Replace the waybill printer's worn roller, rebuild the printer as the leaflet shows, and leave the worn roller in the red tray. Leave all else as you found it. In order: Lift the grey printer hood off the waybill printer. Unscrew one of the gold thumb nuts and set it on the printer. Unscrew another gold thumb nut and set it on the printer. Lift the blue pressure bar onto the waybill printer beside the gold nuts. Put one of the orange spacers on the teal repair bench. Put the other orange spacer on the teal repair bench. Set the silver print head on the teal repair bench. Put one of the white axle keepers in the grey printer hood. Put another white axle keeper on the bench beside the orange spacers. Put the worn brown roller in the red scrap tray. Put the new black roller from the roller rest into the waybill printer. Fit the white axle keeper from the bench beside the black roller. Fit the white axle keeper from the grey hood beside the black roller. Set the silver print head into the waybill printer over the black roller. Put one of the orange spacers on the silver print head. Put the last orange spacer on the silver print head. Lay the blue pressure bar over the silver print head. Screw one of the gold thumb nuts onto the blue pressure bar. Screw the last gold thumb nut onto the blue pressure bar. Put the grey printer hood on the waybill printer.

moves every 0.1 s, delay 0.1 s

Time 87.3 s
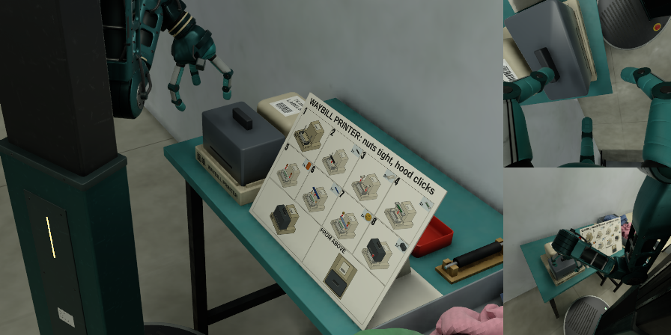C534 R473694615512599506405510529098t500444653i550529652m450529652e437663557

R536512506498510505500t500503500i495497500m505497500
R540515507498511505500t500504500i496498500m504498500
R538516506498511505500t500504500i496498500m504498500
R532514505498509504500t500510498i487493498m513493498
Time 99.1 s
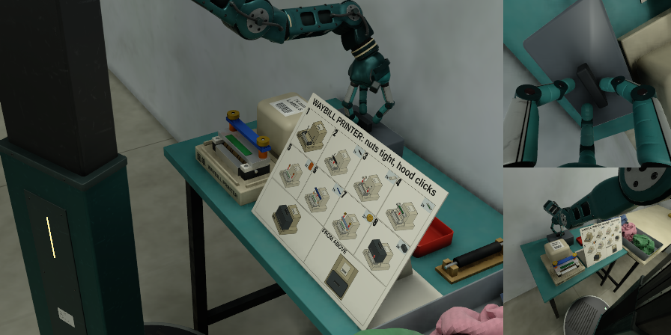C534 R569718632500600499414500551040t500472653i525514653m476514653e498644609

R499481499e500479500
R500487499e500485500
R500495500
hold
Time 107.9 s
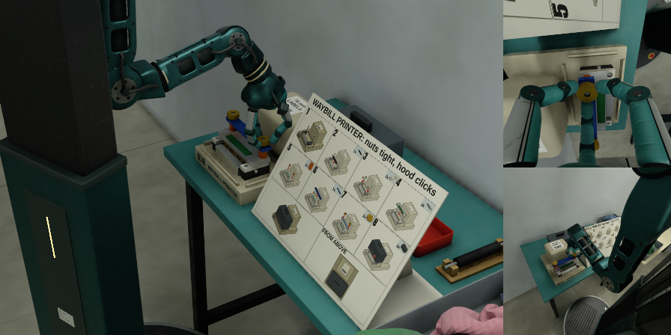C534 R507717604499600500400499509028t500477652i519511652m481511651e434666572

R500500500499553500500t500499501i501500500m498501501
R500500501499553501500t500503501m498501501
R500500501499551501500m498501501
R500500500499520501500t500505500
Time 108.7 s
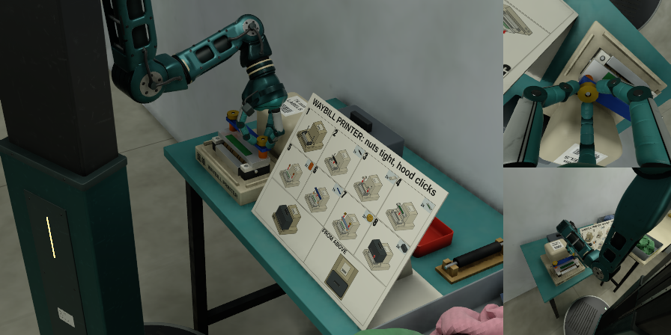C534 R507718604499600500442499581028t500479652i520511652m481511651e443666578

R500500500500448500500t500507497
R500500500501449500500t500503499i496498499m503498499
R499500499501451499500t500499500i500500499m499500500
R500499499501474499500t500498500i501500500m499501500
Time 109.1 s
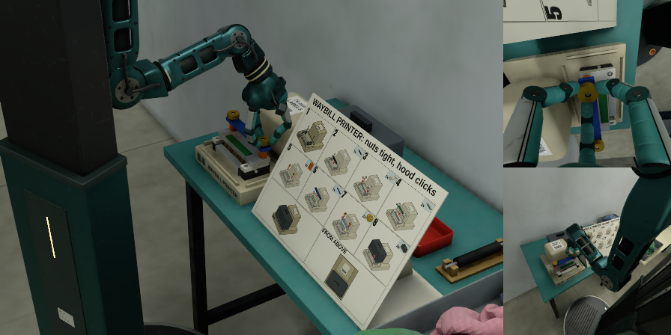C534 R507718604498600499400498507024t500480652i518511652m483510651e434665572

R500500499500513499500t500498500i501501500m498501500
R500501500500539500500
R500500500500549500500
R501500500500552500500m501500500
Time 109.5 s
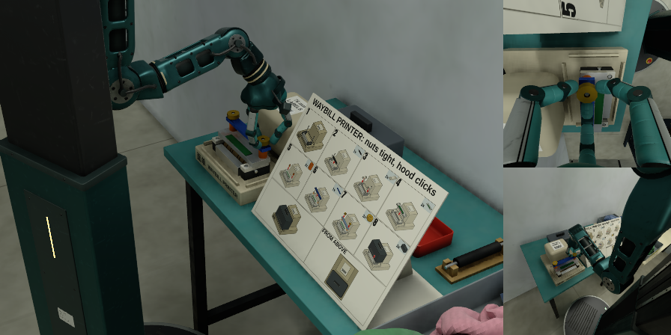C534 R507717604500600500400500502028t500477652i519511652m481511651e433665572

R501500500500552500500
R500500500499552501500t500503501i497498501m501499502
R500500501499552501500t500504501m502499502
R500499501499536501500t500504500i501500500
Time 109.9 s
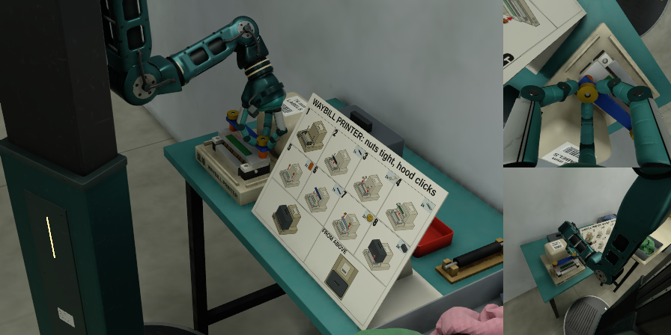C534 R507718604500600501430499572028t500477652i520512652m481511651e443666578

R500499500499495501500t500502498i496498497m503498498
R499500500500462501500t500506497i490494495m507496496
R499500500500450500500t500507496i488493495m508495495
R499499499500448500500t500508497i488493495m509495496
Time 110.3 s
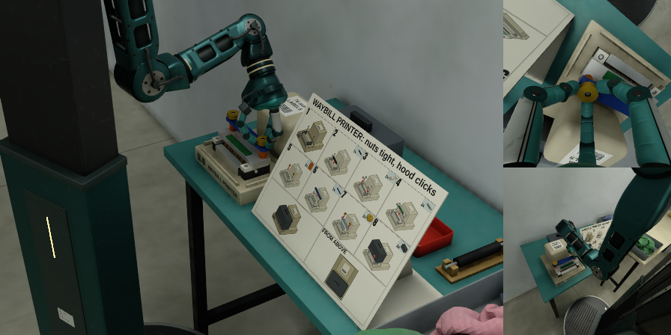C534 R507718604499600500440499580025t500479652i519511652m483510652e444666579

R500499499500447500500t500509496i488493494m510495495
R500500499501449500500t500506498i493496497m506497497
R500499499501451499500t500501500i499499500m501499500
R501499499501461499500t500499500i501501500m499500500
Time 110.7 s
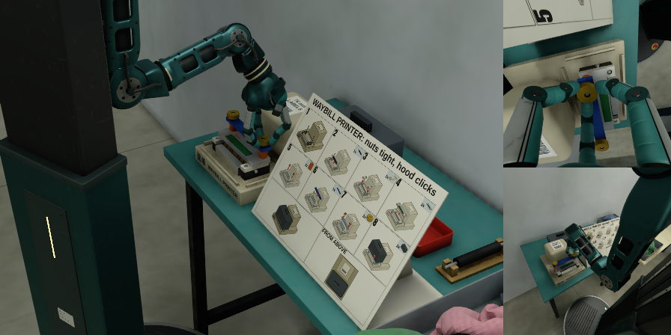C534 R507718604499600500403499523024t500480652i518510652m483510652e434666572

R501500499501496499500t500498500i502501500m499501500
R500500500500531500500t500498500m498501500
R500500500500547500500t500498500i502501500
R501500500500551500500t500498500
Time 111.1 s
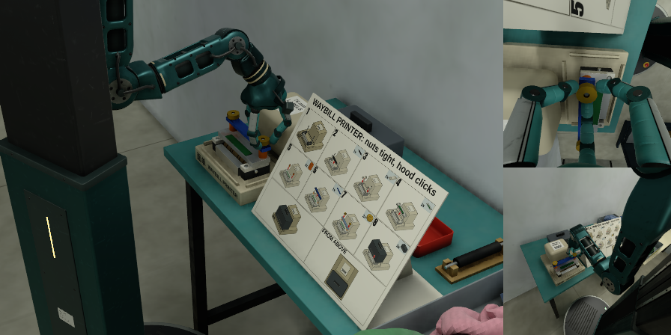C534 R507717604499600500400499504029t500477652i520512652m481511652e433665572

R501500501500552500500
R500500501499552500500t500502500i498499500m502499500
R500500501499552501500t500505500i496497500m504498500
R500500501500550501500
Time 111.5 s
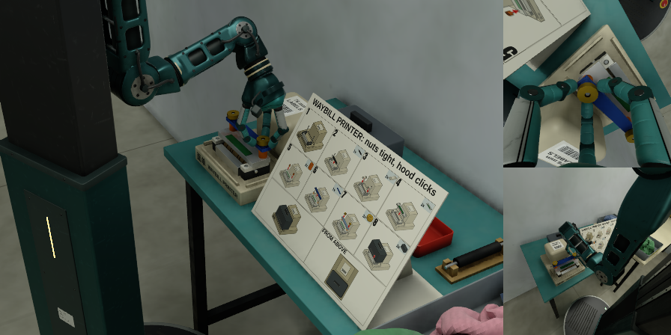C534 R507717604500600501425500566031t500475652i521512653m480511652e442666577

R500500500500532501500t500501500i499499500m501500500
R500500500500512501500t500504498i494497497m505497498
Rt500508496i489494494m510494495
Ri490494495m509495496
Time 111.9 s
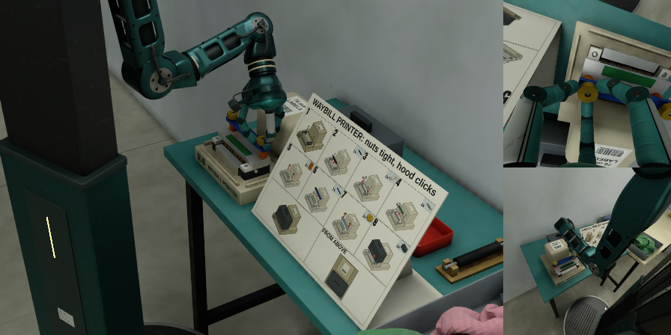C534 R507717604500600500474500597026t500478653i520511653m483510653e449665582

R500500501500497501500m508495495
R500499501500480501500
R500499500500460500500t500506497
R499499500501450499500t500508497i490494495m509495496
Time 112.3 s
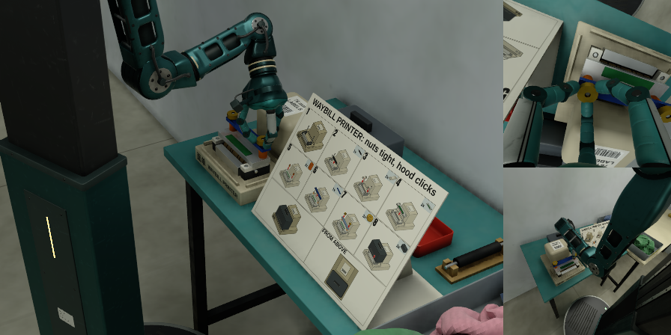C534 R507718604499600500462500593024t500479652i519511652m484509652e448666581

R499499500501448499500i488493494m511494495
R499499500500448500500t500510496i487492493m512493494
R499499500500449500500t500508497i490494495m510495495
R500499500501450499500t500503499i496498499m504498499
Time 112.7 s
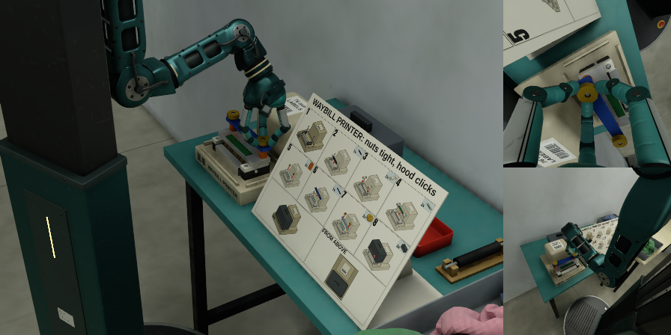C534 R507718604499600500413499549024t500479652i518511652m483510652e438666574

R500499499501453499500t500499500i501500500m499500500
R500499499501481499500t500498500i501501500m499501500
R500500500500520500500t500498500i502501500m499501500
R499501500500542501500t500498500i502501500m499501499
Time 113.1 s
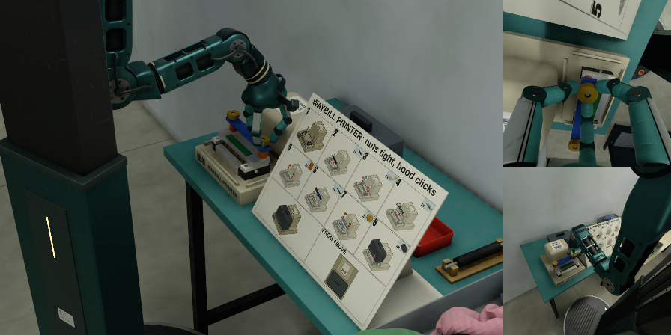C534 R507717604500600500401500484027t500478652i519511652m481511653e431665572

R500500500500550500500
R501500500500552500500
R501500501500552500500
R500500501499552500500t500504500i496498500m503498501
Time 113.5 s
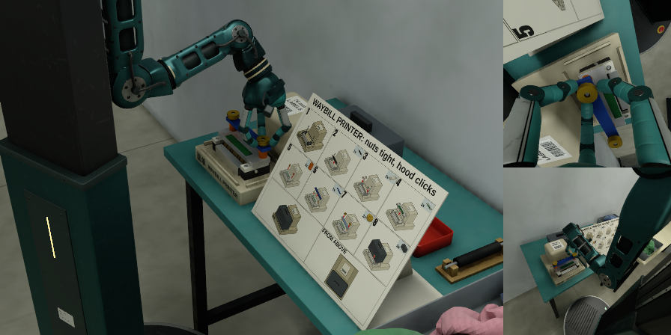C534 R507717604500600501415499552031t500476652i521512652m480511652e438666575

R500500500499552501500
R500500500t500504500i496498500
R500500500500487501500t500501499i497498498m502499498
R499500500500458501500t500505498i492495496m507496496
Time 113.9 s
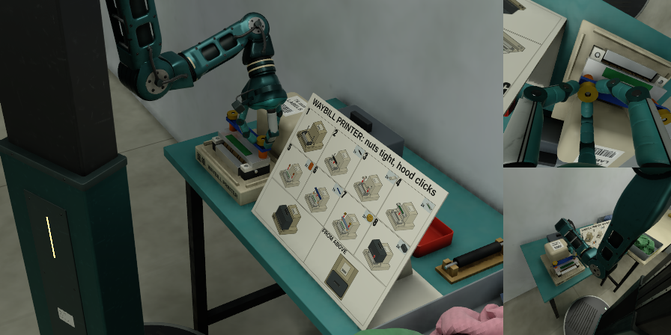C534 R507717604500600500464500593026t500479653i519511653m482510653e448666581

R498500500500448500500t500509496i487492493m511493494
R499500499500447500500t500510496i486492493m512493494
R500500499500448500500
R500499499500449499500t500505498i494496497m506497497
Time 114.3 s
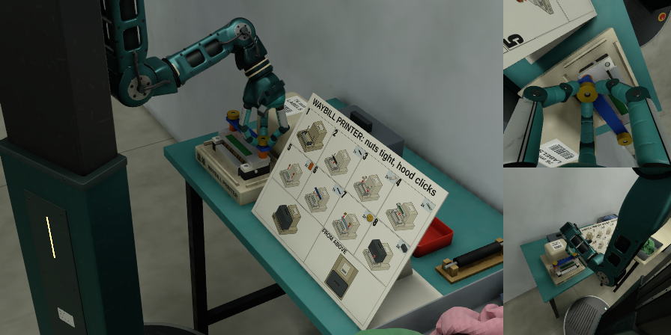C534 R507717604499600500412499547024t500480652i518510652m483510652e438666575

R500499499501451499500t500499500i500500501m500500501
R500499499501467499500t500498500i501501500m499501500
R500500499501504499500t500498500i501501500m499501500
R500501499500535500500t500498500i502501499m499501499
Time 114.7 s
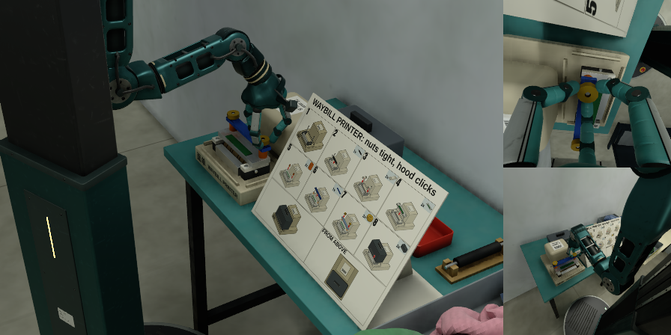C534 R507717604500600500401500483027t500479652i519511653m482511653e431665572

R501500500500547500500t500498500
R501500501500551500500m499501500
R501500501500552500500
R500500500500552501500t500503501i498499501m502499501
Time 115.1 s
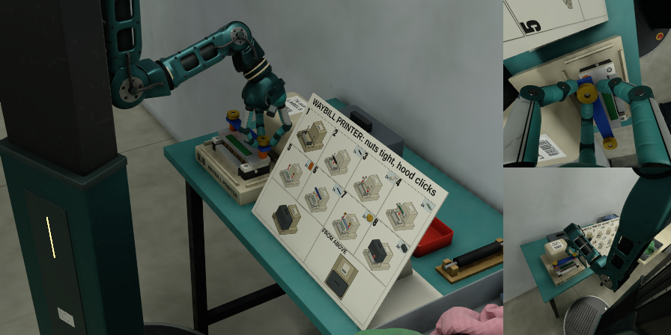C534 R507717604500600500407500536030t500476652i521512652m481511652e437666574

R500500500500552501500t500504500i497498500m503498500
R500499501499542501500t500505500m504498500
R500500501499505501500t500502500i499500500m501500500
R500500501500467501500t500505498i494496497m506497497
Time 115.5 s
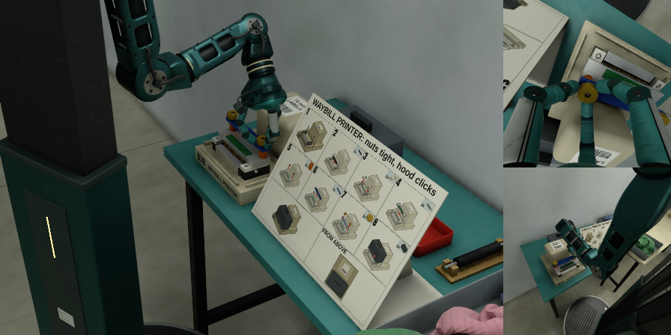C534 R507717604500600500464500593027t500479653i520512653m482510653e447666581

R499500500500450500500t500509496i488493495m510494495
R499500500500448500500t500512494i485491492m513493493
R500499500501448500500t500511495i486492493
R500499500501448500500t500507497i491495496m509495496
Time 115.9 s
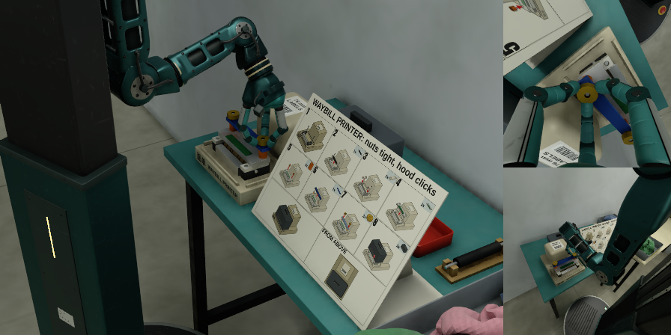C534 R507717604499600500416500554024t500480652i518511652m483510652e440666575

R500499500501450499500t500502499i498499499m503499499
R500499500501456499500t500499500i501500500m499500500
R500499500501489499500t500498500i501501500m499501500
R500500500500526500500t500498500i502501500m498501500
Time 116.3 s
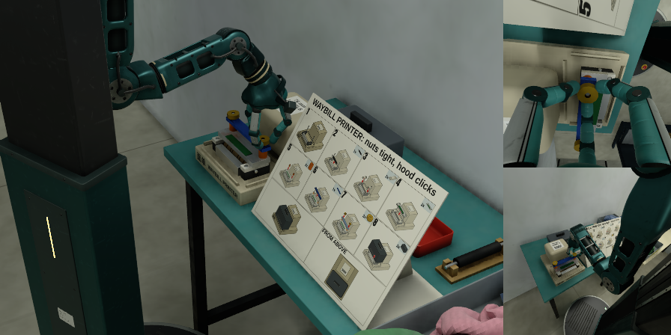C534 R507717604499600500401499484026t500479652i519511652m482510652e431665572

R500501500500545500500t500497500i502501500m498501500
R500500500500550500500i502501500
R501500500500552500500i501500500
R501500500499552500500t500501500i499500500m501500500
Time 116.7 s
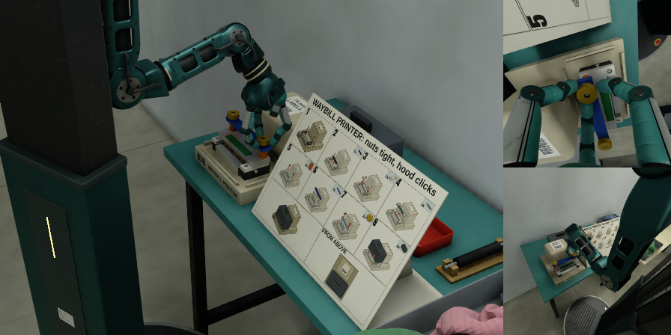C534 R507717604499600501404499528031t500476652i521512652m480512652e436666573

R500500501499552501500t500505500i496498500m504498500
R500500501499551501500
R500499500499537501500t500504500i496498500
Rt500502499i498499499m502499499
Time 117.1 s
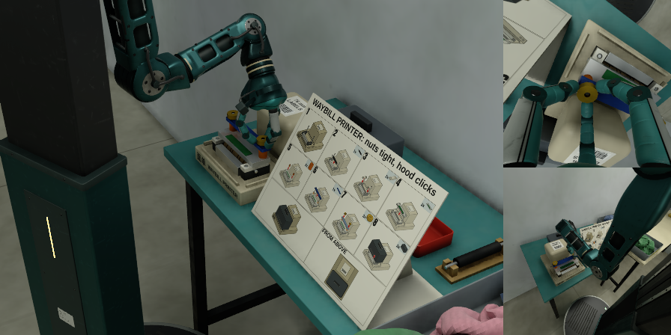C534 R507717604500600501453500588028t500478653i520511652m481511652e447666581

R499500500500503501500t500506497i493496496m507496496
Rt500510495i488493494m512493494
R499500500500499500500t500511495i487493494m512493494
R499499500500484500500
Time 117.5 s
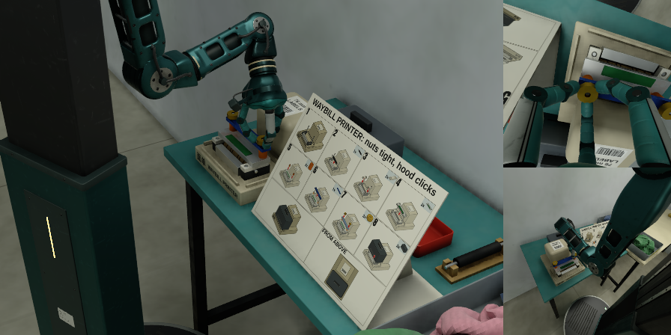C534 R507717604500600500474500597024t500480652i519511652m483510652e449665582

R499499500500463500500i487493494
R499499500500451500500
R499499500500448500500
R499499499501448500500
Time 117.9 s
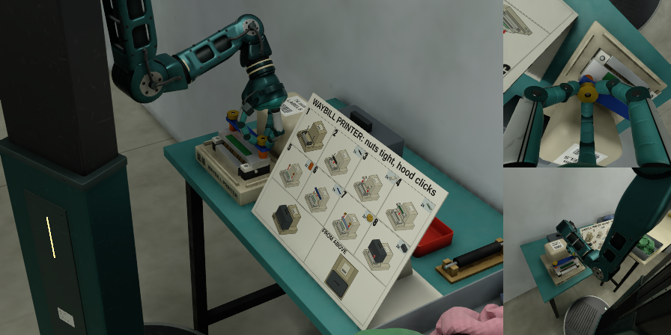C534 R507717604499600500434500575023t500480652i518511652m484509652e443666578

R499499499501448500500t500509496i488493494m510494495
R499499499500448499500t500504499i495497498m505497498
R499499499501450499500t500499500i501500500m499500500
R500499499501473499500t500499500
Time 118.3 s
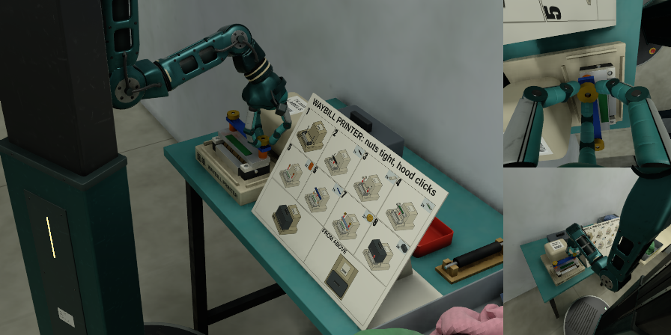C534 R507717604498600500400498507024t500480652i518511652m484509652e434665572

R500499499500512499500t500498500i501501500m499501500
R500500499500539499500t500498500i502501500m499501500
R501500500500549499500
R501500501500552500500t500499499m499501499
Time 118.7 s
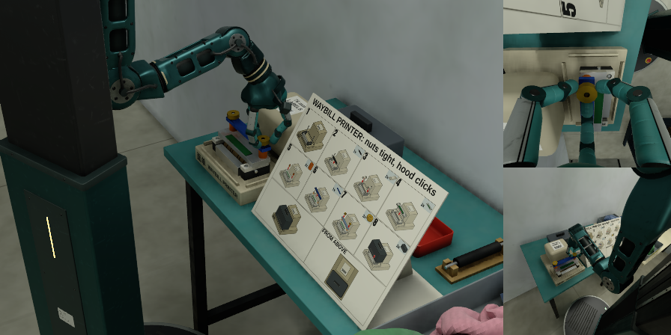C534 R507717604499600500400499502028t500477653i520511652m482511652e433665572

R501499501500552500500
R501500501499552500500t500505500i496498500m499500500
R500500501499552501500t500504501
R500499501500535501500t500504501i496498500m498501501
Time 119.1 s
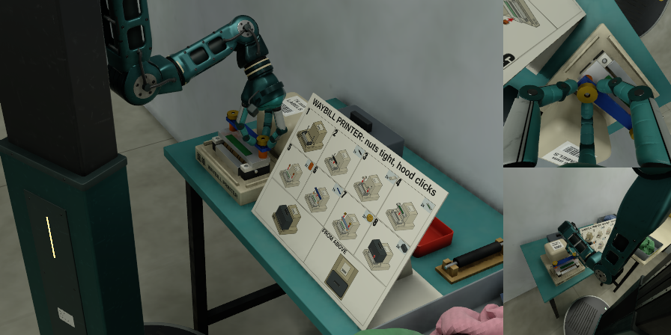C534 R507717604500600501431500572031t500476652i521512652m481511651e443666578

R500500501500495501500t500501499i498499499m502499499
R500500500500462501500t500505497i493496496m507496497
R500500500500449500500t500507496i491495495m510494496
R500500500501448500500t500508496i490494495m509495496
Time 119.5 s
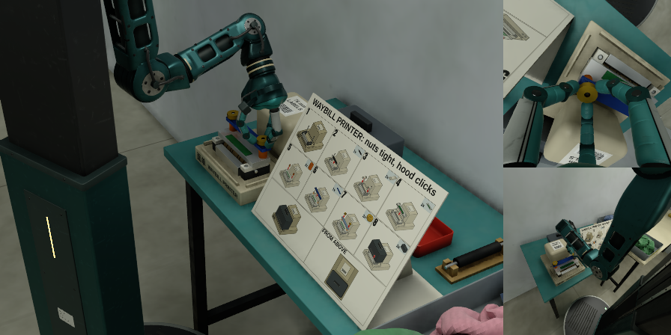C534 R507717604499600500440499580026t500479652i519511652m481511651e444666579

R500499500501448500500t500509496i489494495m509495496
R500499500501449499500t500505498i493496497m505497498
R500499499501451499500t500501500i499499500m501500500
R501499499501461499500t500499500i501501500m499501500
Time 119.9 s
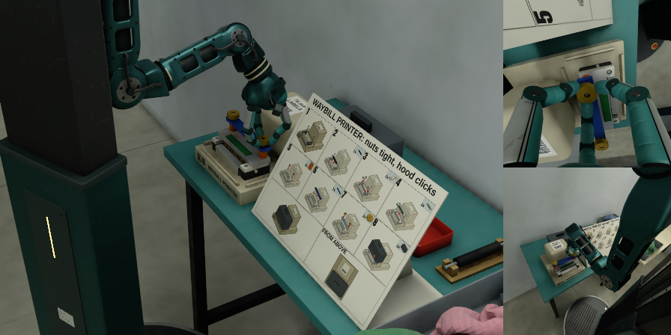C534 R507717604498600500403499523024t500480652i518510652m483510651e434666572

R501499500500496499500t500498500i502501500m499501500
R500500500500531500500t500498500m499501500
R500501500500547500500i501501500
R501501500500551500500
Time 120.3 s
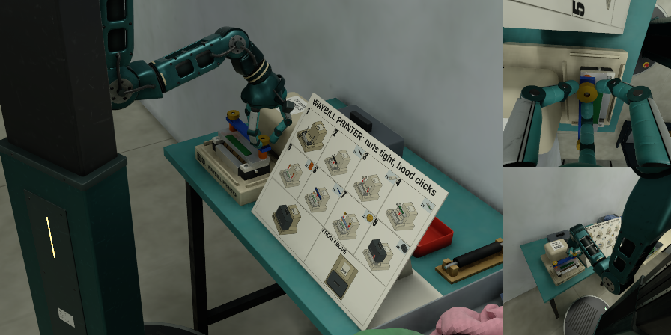C534 R507717604499600500400499504029t500477652i520511652m481511651e433665572

R501500501500552500500
R500499501499552500500t500502500i499499500m500500501
R500499501499552501500t500505500i496498500m503499501
R500500500499548501500
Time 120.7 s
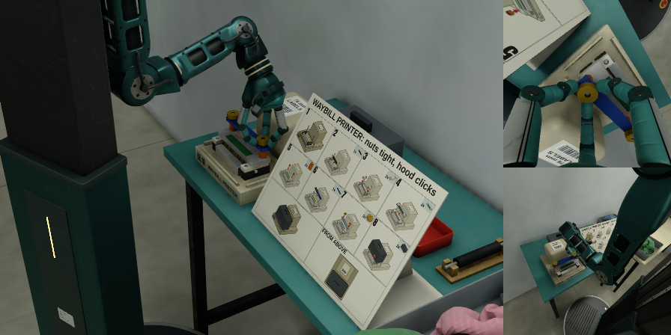C534 R507717604500600501432500573030t500477652i521512652m480511652e442666577

R500500500499513501500t500499500i499499500m503498500
R499501501500472501500t500504498i495497498m504498498
R499501500500452501500t500508496i490494495m508495495
R499500499500448500500t500510496i487493494m511494494
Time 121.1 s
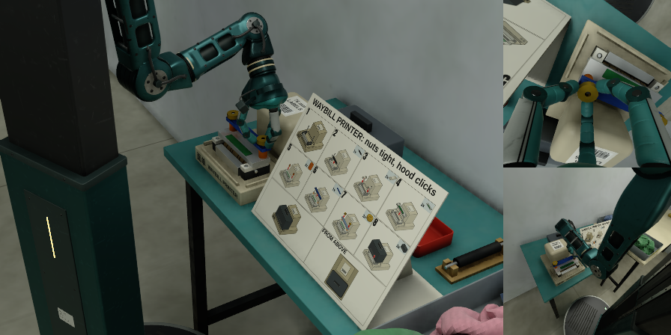C534 R507717604500600500447500585026t500479653i519511653m483510652e445666580

R499500499501448500500t500510495i487492493m512493493
R499499499501448500500t500508497i490494495m509495495
R500499499501449499500t500503499i496498498m503498498
R500499499501452499500t500499500i501500500m499500500
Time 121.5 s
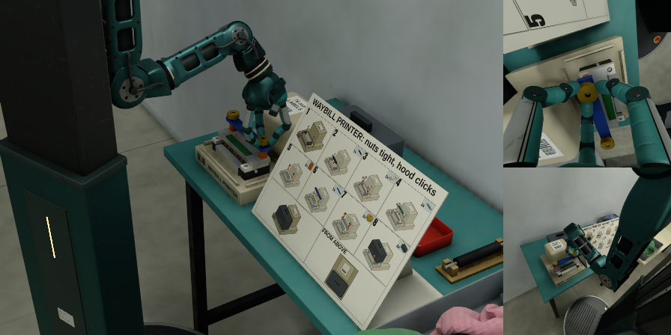C534 R507717604498600500403499522023t500480652i518511652m484509651e435666573

R500499499500481499500t500498500i501501500m499501500
R500500499500519499500t500498500i502501500m499501500
R500500499500542500500t500498500i502501500m499501500
R501500500500550500500t500498500
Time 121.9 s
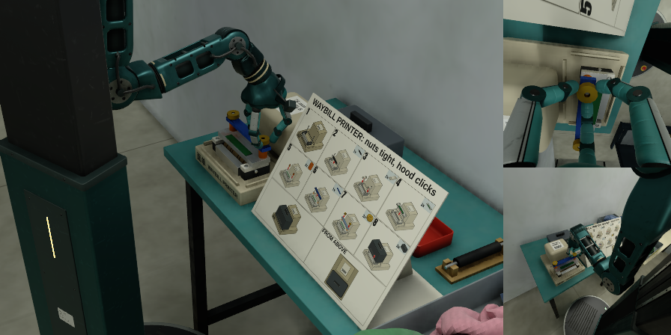C534 R507717604499600499401499490027t500478652i520511652m481511652e432665572

R501500501500552500500
R500500501500552500500
R500500501500552500500t500504500i496498500m503498500
R500500500500552501500
